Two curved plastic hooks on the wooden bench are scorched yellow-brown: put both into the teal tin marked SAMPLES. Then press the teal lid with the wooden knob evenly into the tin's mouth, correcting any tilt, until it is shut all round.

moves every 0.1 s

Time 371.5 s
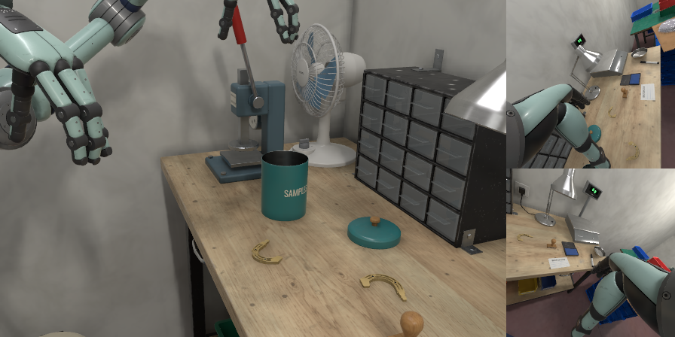C522 R449533366500600500590500457096t515488623i521606624m504606625r487607622e386480305 L500513452500600500410500543096t515512623i521394624m504394625r487393622e425511510

R498500500 L498500501
Lm500502500
Li498500500m500519499r500511501
R499499501 Li496500500m500544485r500542494
Li495500500m501554462r502563467
Lm502539457r503549448
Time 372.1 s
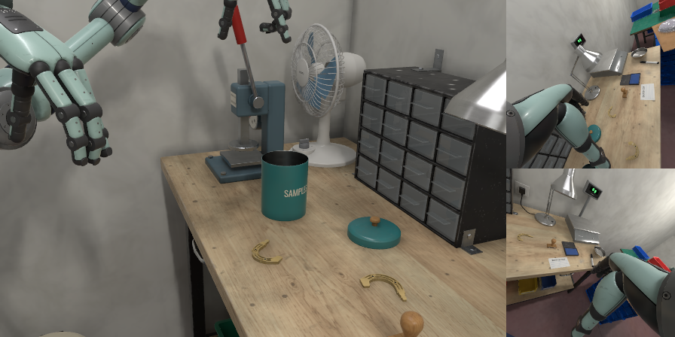C522 R449533366500600500590500457096t515488623i521606624m504606625r487607622e386480305 L500513452500600500410500543075t515512623i517395624m505448598r489451601e425511510

Li498500500m502516470r502521457
Lm501504488r501502478
Lm500501494r500500492
Li500501500m500500496
L498512502500501500500t500497501i500504501
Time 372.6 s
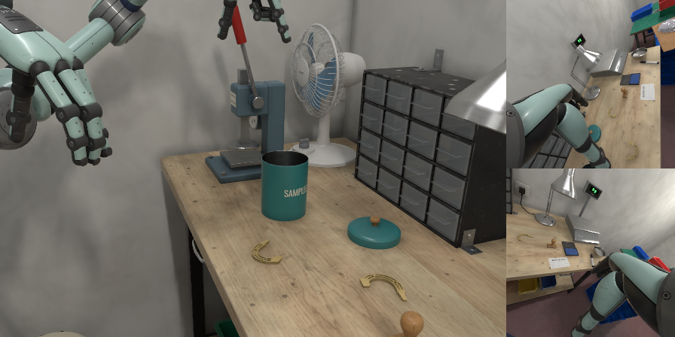C522 R449533366500600500590500457096t515488623i521606624m504606625r487607622e386480305 L500514452500600500410500543071t515512623i515396624m506456575r490460566e425511510

L499532504500502500500t500493501i500506501
L500546505500502500500t500490501i500508501
L500549506500502500500t500489500i500510500
L499549506500503500500t500491499i500510497
L498548505500503500500t500491494i500510491
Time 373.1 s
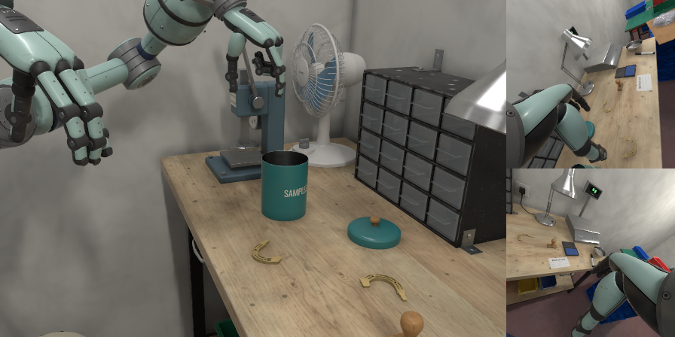C522 R450533366500600500590500457096t515488623i521606624m504606625r487607622e386480305 L501539454500600500412500547048t515497624i516412623m506456575r490460566e430535515

L498548505500503500500t500490488i500510487
L499549505500503500500t500489484i500509486e508551493
L500549505t501491488i501509491e501542493
L500548504501503501500t501491493i501509496
L499548503501504500500t501491498i501506499
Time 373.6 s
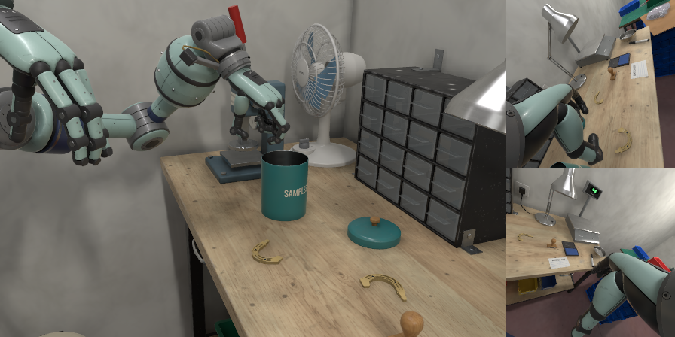C522 R450533366500600500590500457096t515488623i521606624m504606625r487607622e386480305 L502565456500600500414500551024t517481606i517428607m506456575r490460566e434570509

L500547503t500495499i500505500
L500547504500503500500t500498500i500503500
L501548504500503500500
L501548504500502500500t500499500
L500547504500502500500t500501500
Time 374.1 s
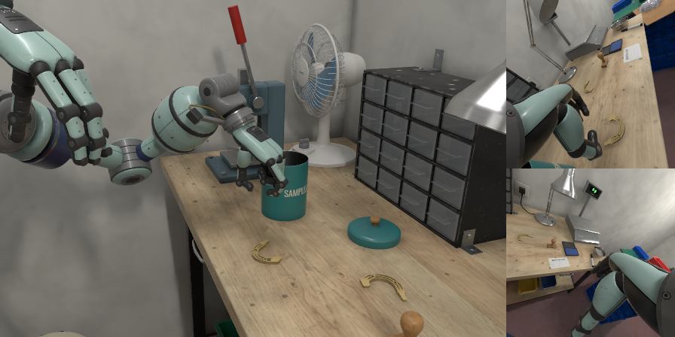C522 R450533366500600500590500457096t515488623i521606624m504606625r487607622e386480305 L504592458500600500417500555018t517476606i517431607m506456575r490460566e425590505

L500547504500503500500t500497499i500504499m500500498r500499499
L500547504501503500500t500499500i500501500m500500499r500499500
L500541503t500498500i500502500
L500533503500501500500i500498501m500500501r500500501
L499520502
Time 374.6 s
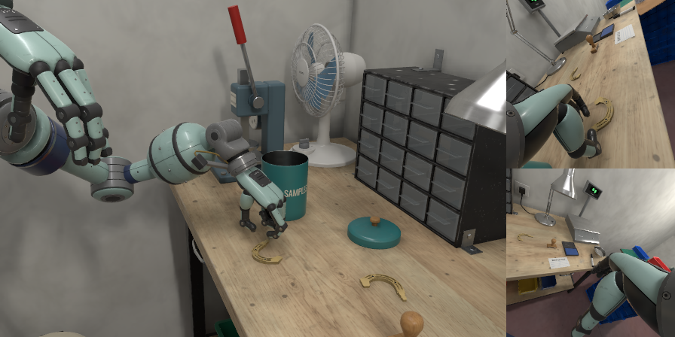C522 R450533366500600500590500457096t515488623i521606624m504606625r487607622e386480305 L505614459499600500419499558015t517475606i517432608m506456574r490459566e416600502

L498508501
hold
hold
hold
hold
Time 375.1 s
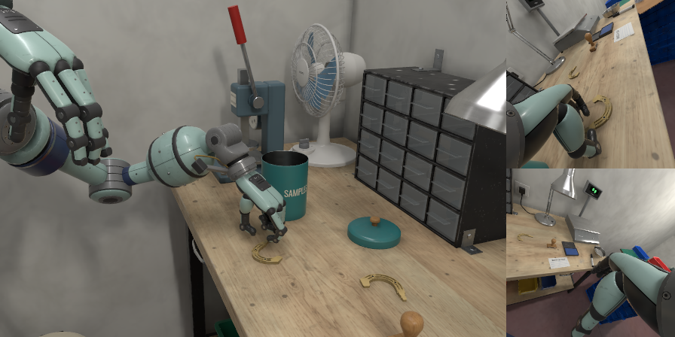C522 R449533366500600500590500457096t515488623i521606624m504606625r487607622e386480305 L505615459500600500419500558015t517474606i517431608m506456574r490459566e415601502

hold
L498498501
hold
hold
L498499500
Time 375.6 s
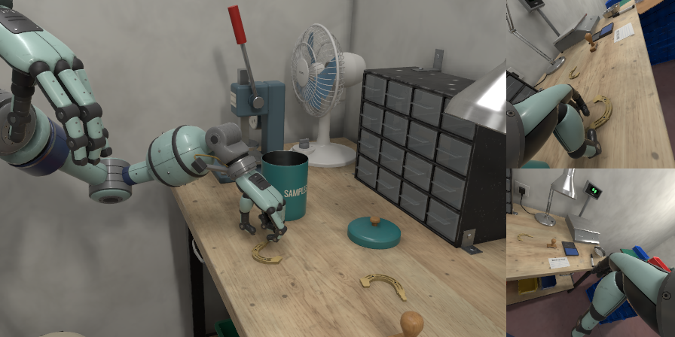C522 R449533366500600500590500457096t515488623i521606624m504606625r487607622e386480305 L505615459500600500419500558015t517474606i517431608m506456574r490459566e415600502

L499500500500501499500
L501502499
L502504499500501500500
L502503499
L502503499499501500500
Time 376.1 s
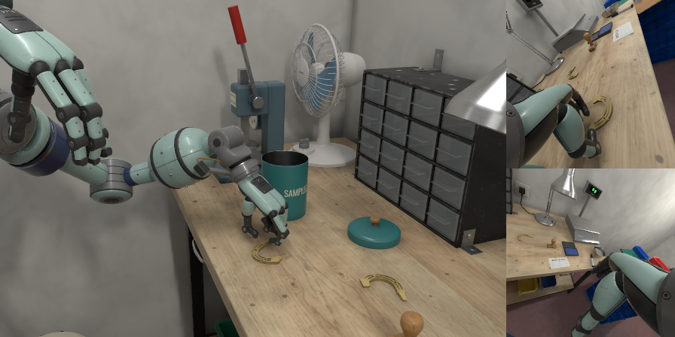C522 R450533366500600500590500457096t515488623i521606624m504606625r487607622e386480305 L506616459500600500420500560015t517474606i517431608m506456574r490459566e415601501

L500504500
L499505500
L498505500
L498504501
L498504501
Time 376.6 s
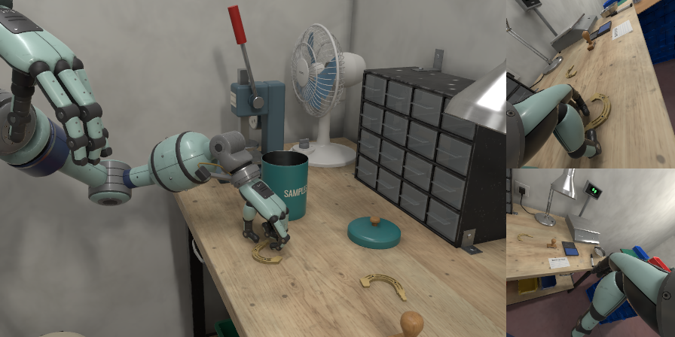C522 R449533366500600500590500457096t515488623i521606624m504606625r487607622e386480305 L506619459500600500420500560015t517474606i517431608m506456574r490459566e415601501

L499504501
L499505500
L498505500
L498498501
R499500501 L498498501i499499501
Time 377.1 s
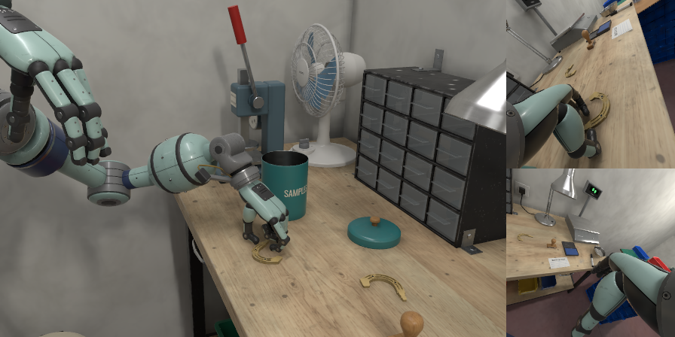C522 R449533366500600500590500457096t515488623i521606624m504606625r487607622e386480305 L506620459500600500420500560015t517474606i517431608m506456574r490459566e414602501

hold
hold
hold
hold
hold
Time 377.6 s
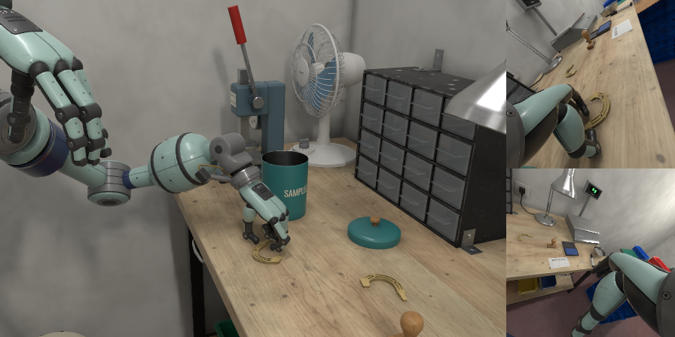C522 R449533366500600500590500457096t515488623i521606624m504606625r487607622e386480305 L506620459500600500420500560016t517474606i517431608m506456574r490459566e414602501

Lt500499501i500502500
L498500500t501495500i501505500
hold
Li501505500
Li500505500
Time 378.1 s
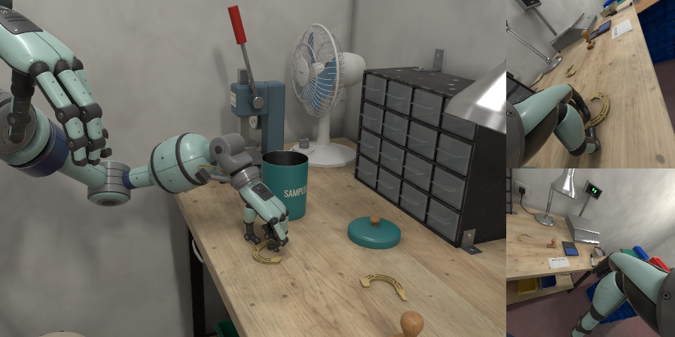C522 R449533366500600500590500457096t515488623i521606624m504606625r487607622e386480305 L506620458500600500420500560008t518470606i518437608m506456574r490459566e414602501

Lt500499500i500505500
Lt500498500i500505500
Lt500497500i501505500
Lt500496500i501505500
Lt500496500i500505500
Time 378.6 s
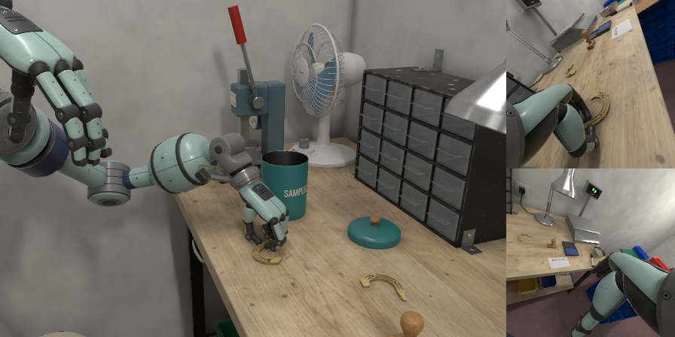C522 R449533366500600500590500457096t515488623i521606624m504606625r487607622e386480305 L506620458500600500420500560001t517467606i519444608m506456574r490459566e414602501

Lt500500499i500501499
Lt501498498i501503498m500500498r500500498
Lt501495497i501505496m500500497r500500497
Lm500500497r500500497
Lt500494498i501506497m500500497r500500497
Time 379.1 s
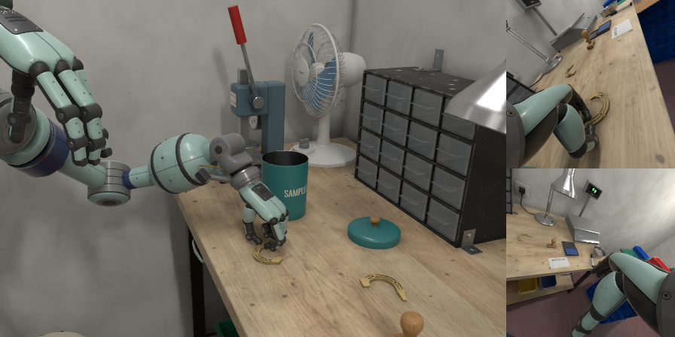C522 R449533366500600500590500457096t515488623i521606624m504606625r487607622e386480305 L506620458500600500420500560000t518466606i519444607m506456571r490459563e414602501

Lm500500497r500500497
Lm500500497r500500497
Lm500500497r500500497
hold
Lm500500497r500499497
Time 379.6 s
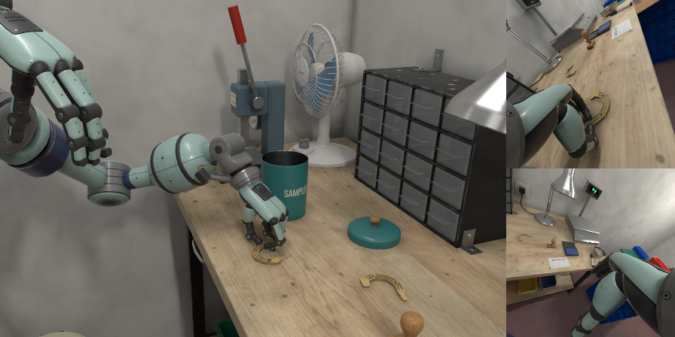C522 R449533366500600500590500457096t515488623i521606624m504606625r487607622e386480305 L506620458500600500420500560000t518466606i519444608m506456567r490459559e414602501

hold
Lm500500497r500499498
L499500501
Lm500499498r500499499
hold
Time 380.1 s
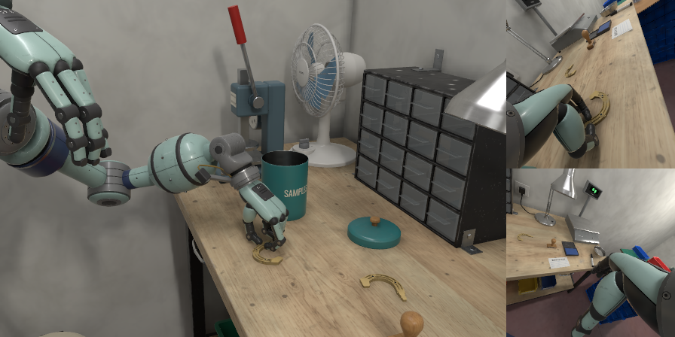C522 R449533366500600500590500457096t515488623i521606624m504606625r487607622e386480305 L506620459500600500420500560001t518466606i519444608m506455563r490458556e414602501

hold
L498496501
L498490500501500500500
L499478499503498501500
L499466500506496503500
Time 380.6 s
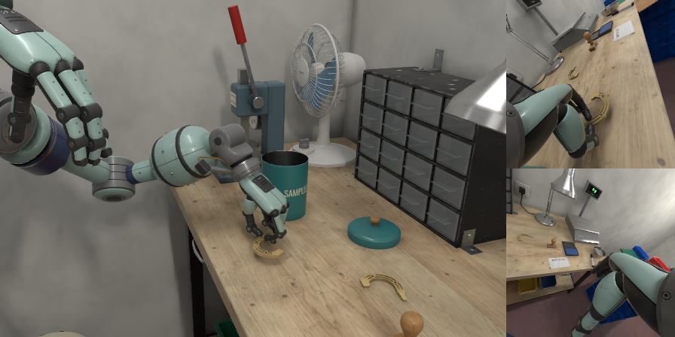C522 R449533366500600500590500457096t515488623i521606624m504606625r487607622e386480305 L506613459499600503419497558001t518466606i519444608m506455562r490457556e417599502

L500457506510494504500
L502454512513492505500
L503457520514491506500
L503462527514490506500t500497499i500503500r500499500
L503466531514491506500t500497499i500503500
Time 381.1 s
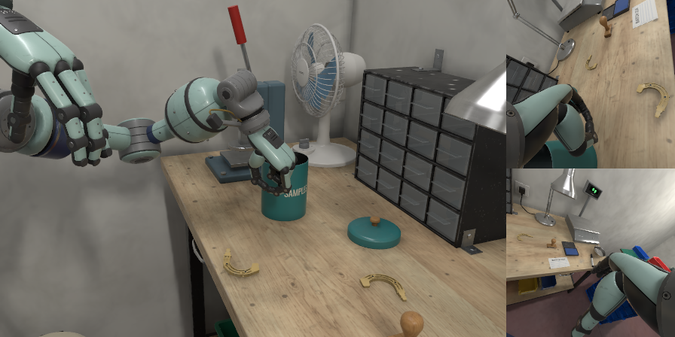C522 R449533366500600500590500457096t515488623i521606624m504606625r487607622e386480305 L508591469486595527412475540000t518461604i520449606m506455562r490457556e431578508

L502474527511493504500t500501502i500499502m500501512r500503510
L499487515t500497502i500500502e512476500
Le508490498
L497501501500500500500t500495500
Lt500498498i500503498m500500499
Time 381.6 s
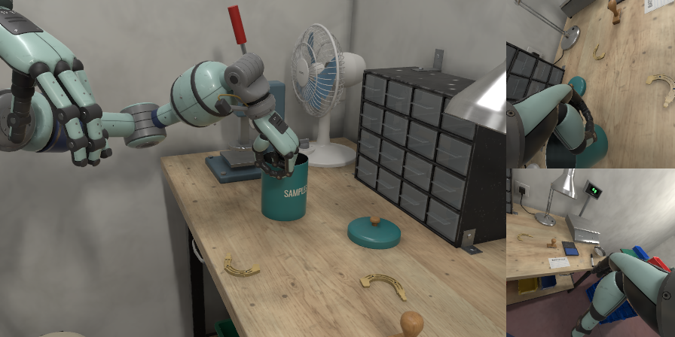C522 R449533366500600500590500457096t515488623i521606624m504606625r487607622e386480305 L509586475481592533411470534000t517459607i519448609m506456574r490460566e434569510

Lt500498498m500500497r500499498
R498500500 Lr500500497e507495497
L493508489496505499500t500500499i500500499r500500498
L489520473492510498500t500507500i499492500m500500501r500500501
R499499501 L487527463490513497500t500510498i498485500m500500502r500500503
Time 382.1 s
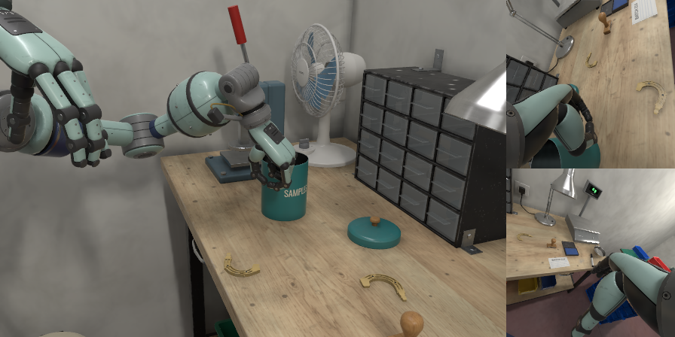C522 R449533366500600500590500457096t515488623i521606624m504606625r487607622e386480304 L507591467486595528414475544000t517464606i519444607m507456572r490460564e433575509

L487528461489514497500t500512500i498485500
L487528462488515497500t500509501m500500502
L487529462488515497500
L487529462488514497500
L488529462489513497500
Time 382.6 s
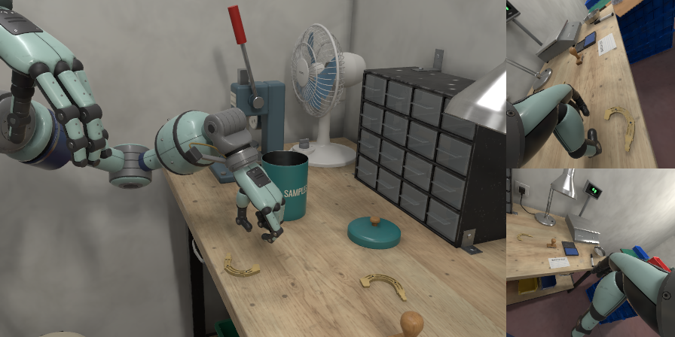C522 R449533366500600500590500457096t515488623i521606624m504606625r487607622e386480304 L502608444497600509429492570015t517474607i517432607m507456574r490460566e427592503

L489526467490511497500
L491521474492509498500
L494513485495506499500
L497505495
hold
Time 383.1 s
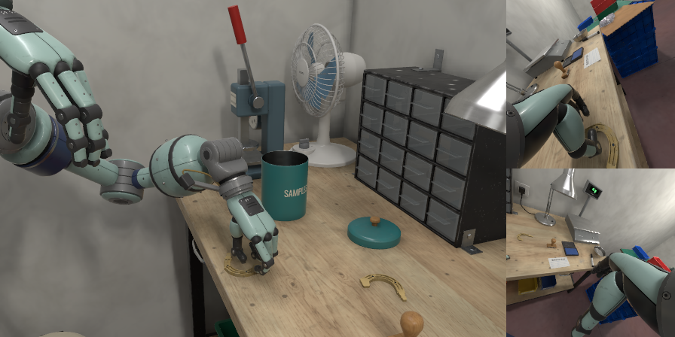C522 R449533366500600500590500457096t515488623i521606624m504606625r487607622e386480304 L499616434500600500437500578015t517474607i517432607m507456574r490460566e423600499

hold
hold
L498499501
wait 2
L498499502
hold
L498499501
hold
L499500501
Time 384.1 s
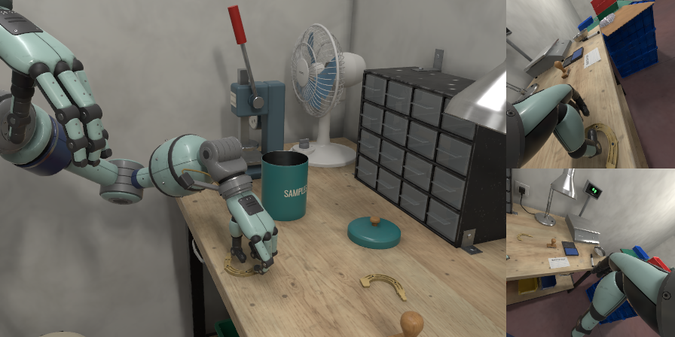C522 R449533366500600500590500457096t515488623i521606624m504606625r487607622e386480304 L499616434500600500437500578015t517474607i517432607m507456574r490460566e423600499

L500501503500501500500
L500503504500502500500
L499504503500502500500
L499504502
L499504501
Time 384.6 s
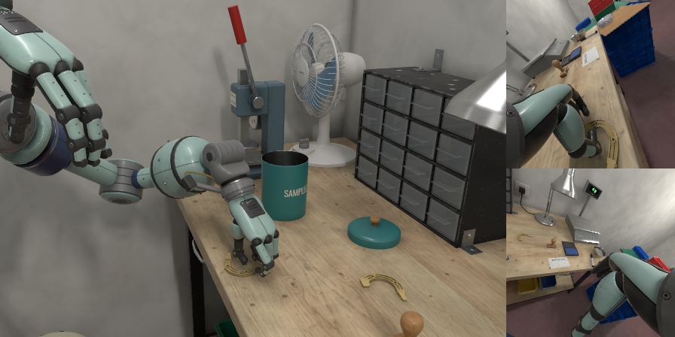C522 R449533366500600500590500457096t515488623i521606624m504606625r487607622e386480304 L500618435500600500439500579015t517474607i517432607m507456574r490460566e422600499

L498505501
L498505501
L498505501
L498505501
L498505501
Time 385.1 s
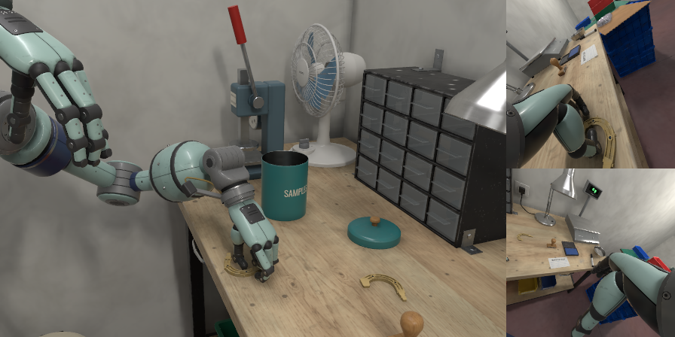C522 R449533366500600500590500457096t515488623i521606624m504606625r487607622e386480304 L500620435500600500439500579015t517475606i517432607m507456574r490460566e421601499

R498500500 L498499501
R499500500 Li500500501
hold
hold
hold
hold
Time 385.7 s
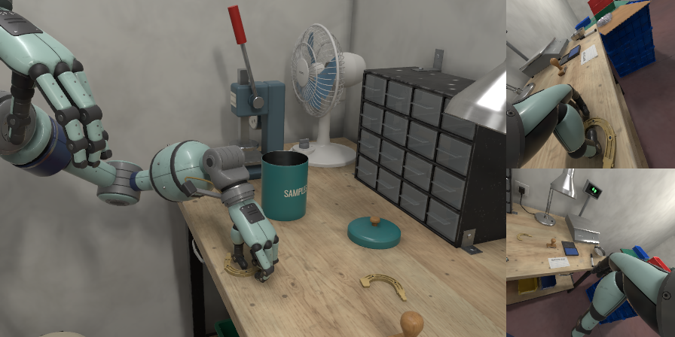C522 R449533366500600500590500457096t515488623i521606624m504606625r487607622e386480304 L500620435500600500439500579016t517475607i517432608m507456574r490460566e421601499

Lt500499500i500501500
Lt500496500i500504500
Lt500495500i500505500
Li501505500
Li501505500
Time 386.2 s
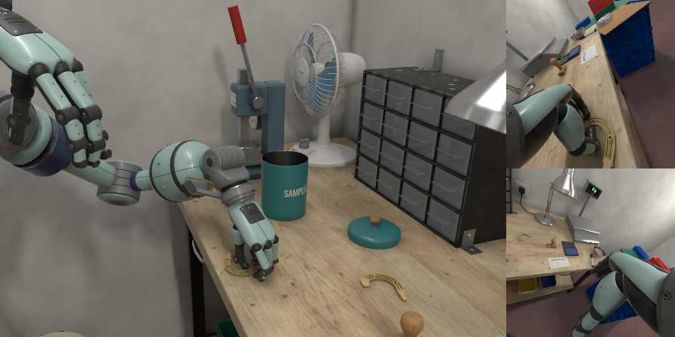C522 R449533366500600500590500457096t515488623i521606624m504606625r487607622e386480304 L500620435500600500439500579009t517470607i518436608m507456574r490460566e421601499

Lt500498500i500505500
Lt500498500i500505500
Lt500497500i500505500
Lt500497500i500503500
Lt501499499i501501499
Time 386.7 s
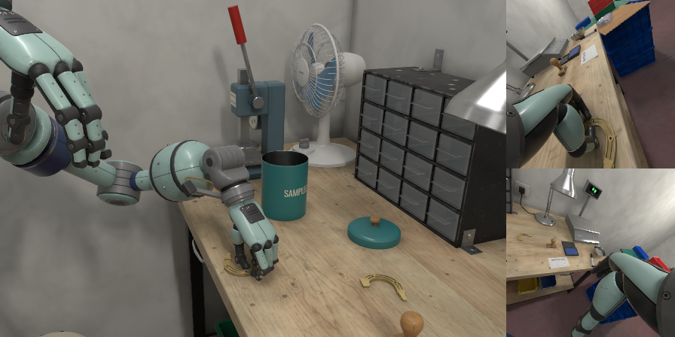C522 R449533366500600500590500457096t515488623i521606624m504606625r487607622e386480304 L500620435500600500439500579003t517468607i518442608m507456574r490460566e421601499

Lt501497497i501503497m500500497r500500498
Lt501495496i501506496r500500497
Lm500500497r500500497
Lt500495498i501507497m500500497r500500497
Lm500500497r500500497
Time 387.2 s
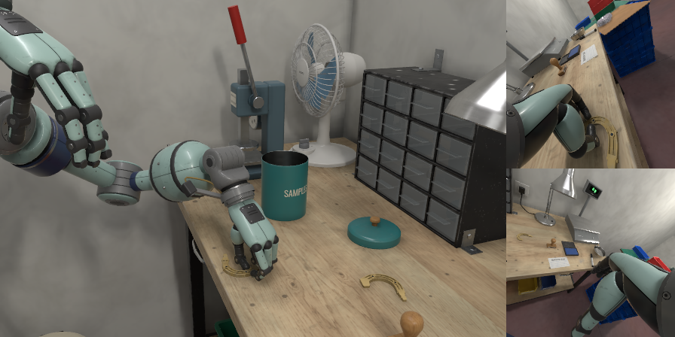C522 R449533366500600500590500457096t515488623i521606624m504606625r487607622e386480304 L500620435500600500439500579003t518467606i518442608m507456570r490460563e421601499

Lm500500497r500500497
hold
Lm500500497r500499497
L499496501
L499492501m500500497r500499498
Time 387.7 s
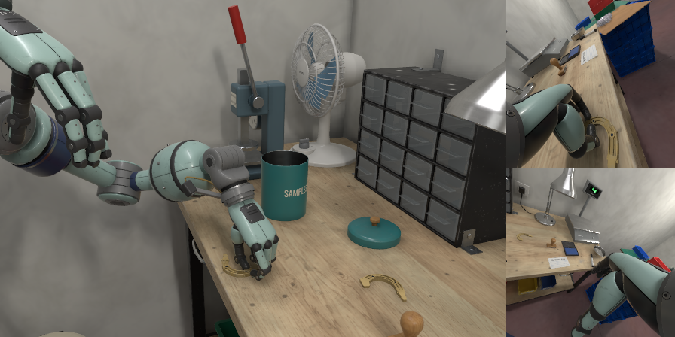C522 R449533366500600500590500457096t515488623i521606624m504606625r487607622e386480304 L500620435500600500439500579003t518467606i518442608m507456566r490459558e421600499

L501487508499497498500
L505482518498493495500m500499498r500499499
L508477526497489492500
L510474531496487491500
L510472532496487491500
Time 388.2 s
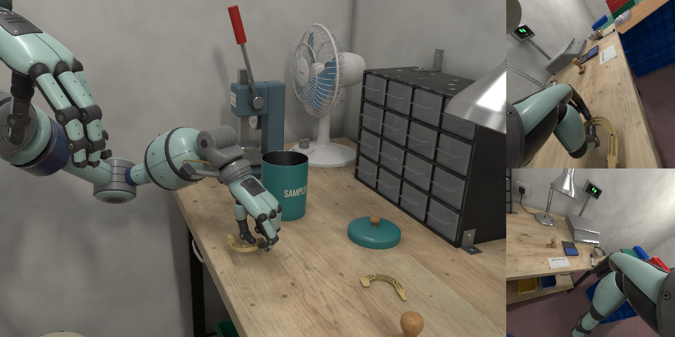C522 R449533366500600500590500457096t515488623i521606624m504606625r487607622e386480304 L504609445511599497429510569003t518467607i518442608m507455563r490458557e417600501

L511471532496487490500
L511472531496486490500
L511472531497486490500
L510471531497487491500
L510471530497487491500
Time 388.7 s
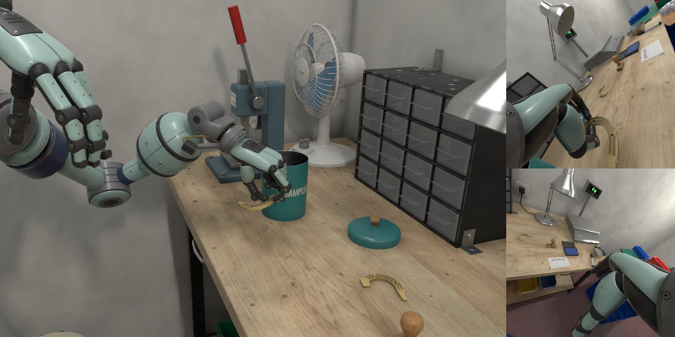C522 R449533366500600500590500457096t515488623i521606624m504606625r487607622e386480304 L511594462530595495417528548003t518467607i518442608m507455563r490458557e413602501

L511471530496486490500
L511471530496486490500
L510471531496487490500
L510472531497487490500
L511473530497486490500
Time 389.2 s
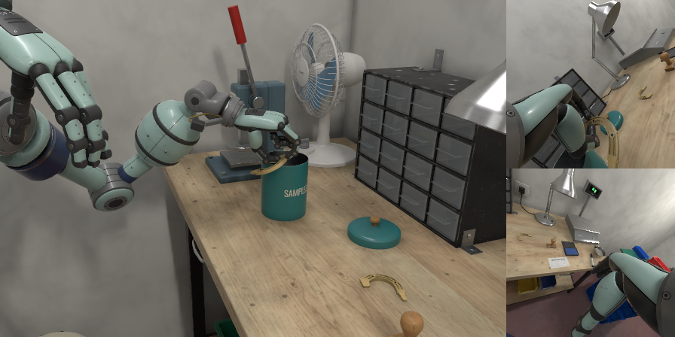C522 R449533366500600500590500457096t515488623i521606624m504606625r487607622e386480304 L518578479548588499415547523003t518467607i518442608m507455563r490458557e415603499

L511474531496486490500
L512479533496487490500
L513485535497487491500
L512495532497488492500
L509504527498491493500
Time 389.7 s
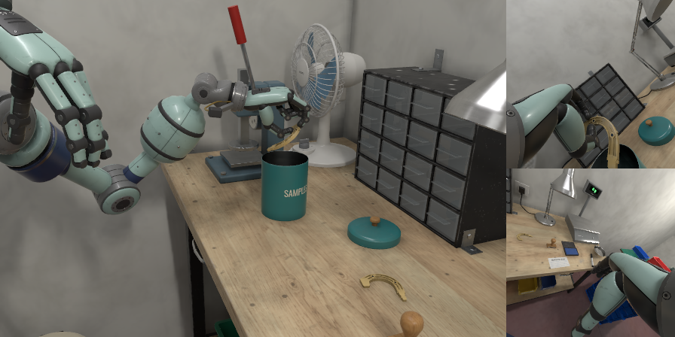C522 R449533366500600500590500457096t515488623i521606624m504606625r487607622e386480304 L526569496561579506421561499003t518467607i518442608m507455563r490458557e418604497

L505505517499495496500
L501502507
L499499502500499499500
hold
L498500500
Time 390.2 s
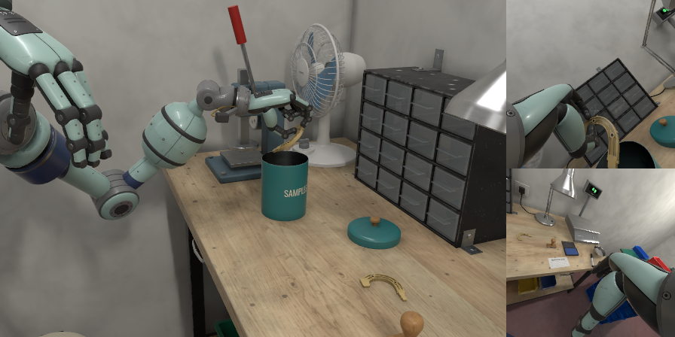C522 R449533366500600500590500457096t515488623i521606624m504606625r487607622e386480304 L528570501564576509424564495003t518467607i518442608m507455563r490458557e418606495

L499505501
L500511502
L500520502
L499527502t499495497m500500499r500499499
L498528502
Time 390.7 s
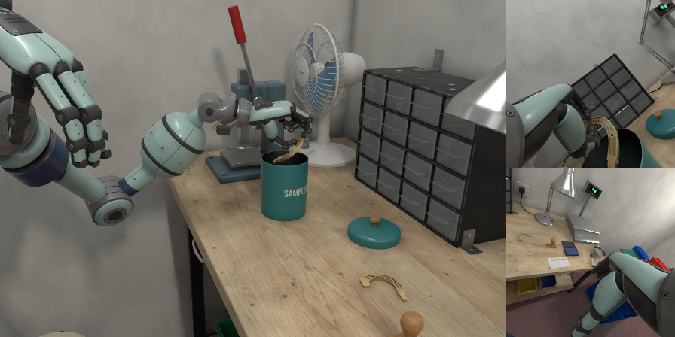C522 R449533366500600500590500457096t515488623i521606624m504606625r487607622e386480304 L528578501564576509424564495003t518467607i518442608m507455563r490457556e414610493

L498526501
L499520500
L499514501t499496498
L498508501t500498499i501503499
Lt500501500i500499500
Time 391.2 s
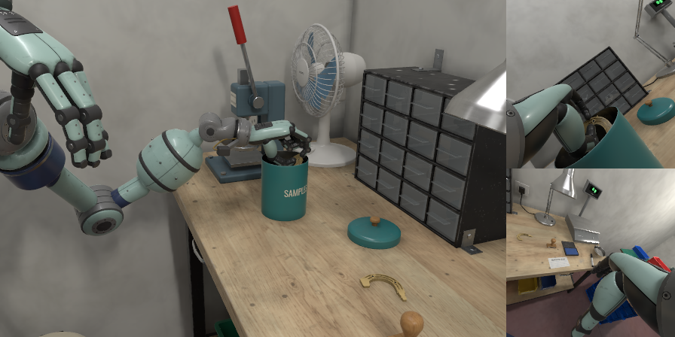C522 R450533366500600500590500457096t515488623i521606624m504606625r487607622e386480304 L528588501564576509424564495003t518467607i518442608m507455562r490457556e410614490

hold
Lt500501500
L499499501t500501500i500499500
Lt500502500i499498500
Lt500503500i499495500m500501505r500502504
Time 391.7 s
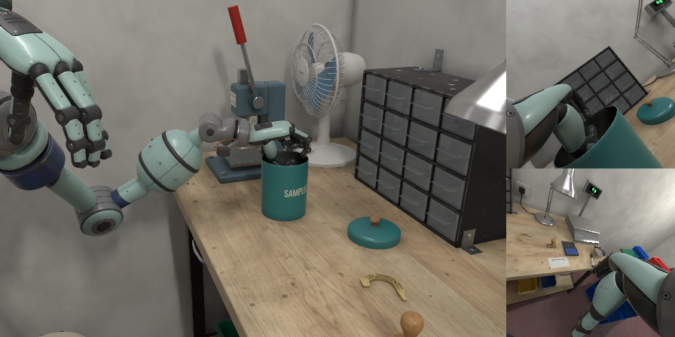C522 R449533366500600500590500457096t515488623i521606624m504606625r487607622e386480304 L528588501564576509424564495006t518469607i518440608m507455562r490457556e410614490

Lt500502500m500502507r500501505
Lm500502508r500501505
Lm499500506r500501505
Lm499499504r500501505
Lm500499503r500501504
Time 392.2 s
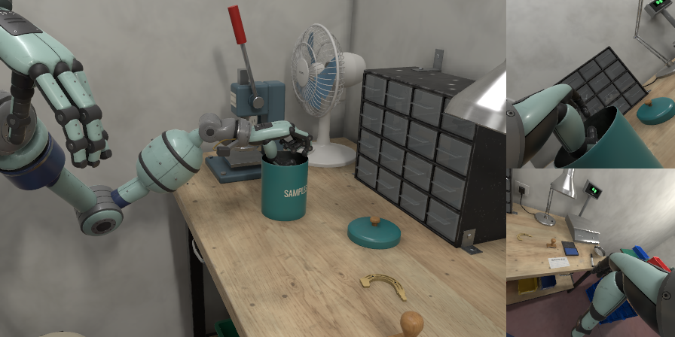C522 R449533366500600500590500457096t515488623i521606624m504606625r487607622e386480304 L528588501564576509424564495009t518471607i517436608m506457572r490459564e410614490

hold
Lm500500501
hold
L499483501
L499461500
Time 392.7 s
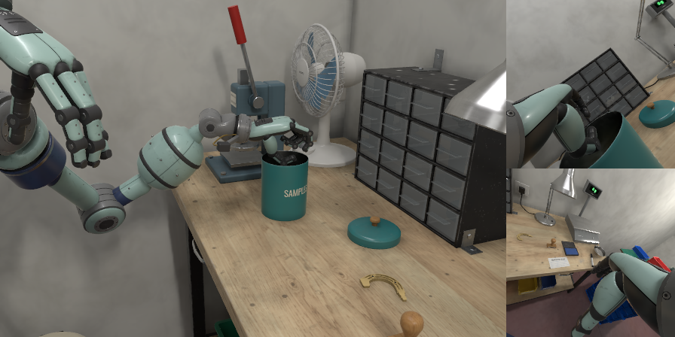C522 R449533366500600500590500457096t515488623i521606624m504606625r487607622e386480304 L528583502564576509424565495010t518471607i517436608m506457574r490460566e411613491

L503459488501504503500t500504500i500496500
L510472471502510508500
L513487462503513511500
L513499460504513511500
L513509462504514510500
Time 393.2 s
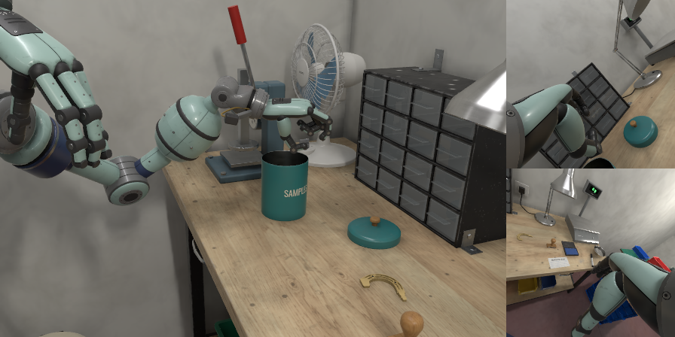C522 R450533366500600500590500457096t515488623i521606624m504606625r487607622e386480304 L534574484552586502415551514016t518475607i517432608m506457574r490460566e424599499

L513517463503514510500
L512522464503514511500
L512525464503513511500
L512526463503513510500e528486490
L512527463503514510500e531489484
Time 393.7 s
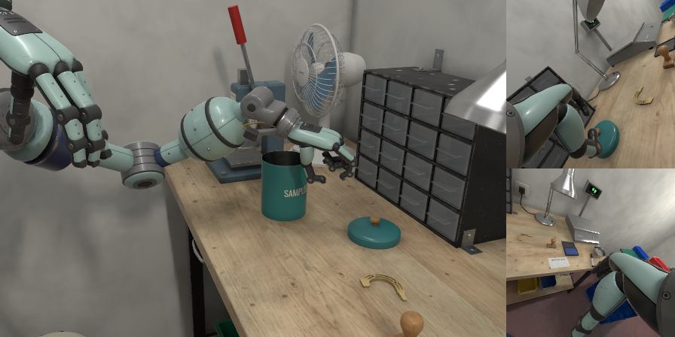C522 R449533366500600500590500457096t515488623i521606624m504606625r487607622e386480304 L541588464533594497413531539016t518475607i517432608m506457574r490460566e434590500

L512527463503514510500e533491478
L512527463503514510500
L512528462503514510500
L512529462503513510500
L512530462502513510500
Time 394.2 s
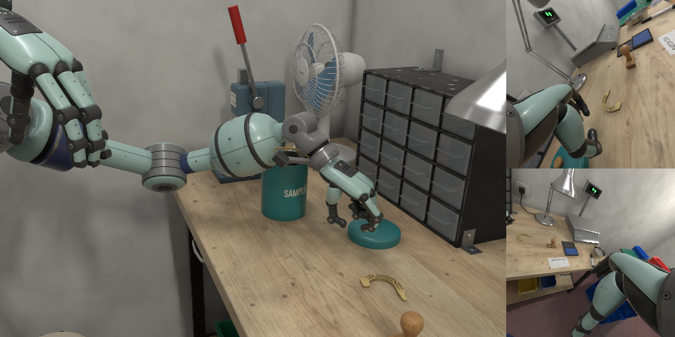C522 R449533366500600500590500457096t515488623i521606624m504606625r487607622e386480304 L549604444512599498422511561016t518475607i517432608m506457574r490460566e449586488

L511531463502513509500
L509528468503511507500
L506522476502508506500
L503513486501504503500
hold
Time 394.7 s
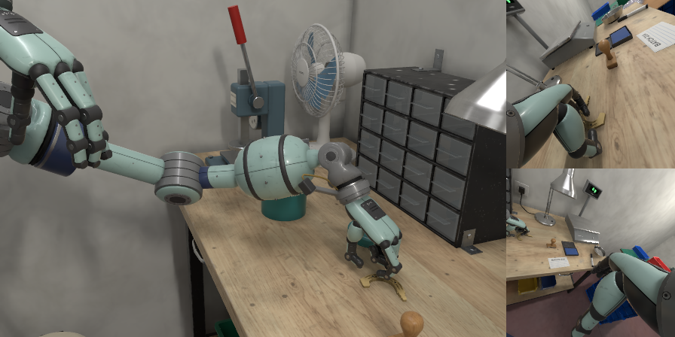C522 R450533366500600500590500457096t515488623i521606624m504606625r487607622e386480304 L553616430500600500431500573016t518475607i517432608m506457574r490460566e460586472

L498500500500500500500
hold
hold
hold
hold
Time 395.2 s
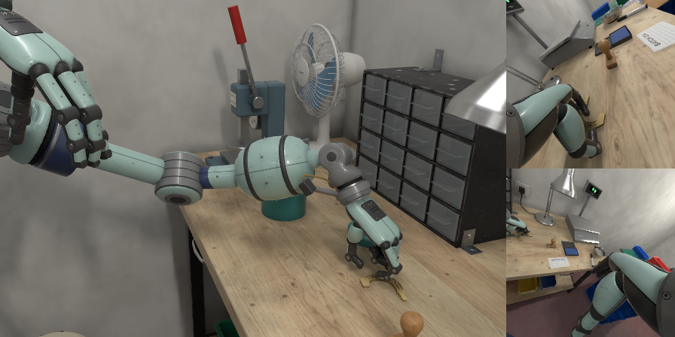C522 R450533366500600500590500457096t515488623i521606624m504606625r487607622e386480304 L553616430500600500432499573016t518475607i517432608m506457574r490460566e460586471

hold
L498501500499499499500
L498503498499498499500
L498504497500498500500
L499504499
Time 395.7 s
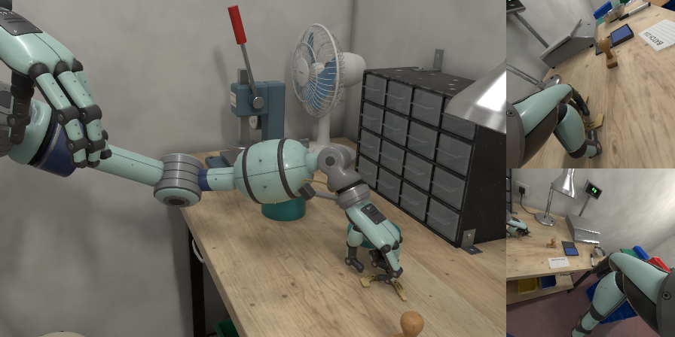C522 R449533366500600500590500457096t515488623i521606624m504606625r487607622e386480304 L553617429500600500430500571016t518475607i517432608m506457574r490460566e460587471

L498504500
L498504501
L498504501
L498504501
L497505501
